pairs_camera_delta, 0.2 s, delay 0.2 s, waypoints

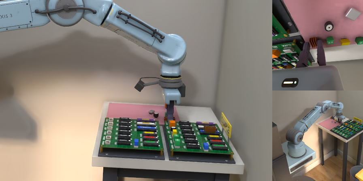R 99 73 1356, -1 97 25, -4 -25 97, 21. Camera 416, 6 -97 -24

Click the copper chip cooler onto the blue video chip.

position x=+0 y=+0 z=+0 grip=-21
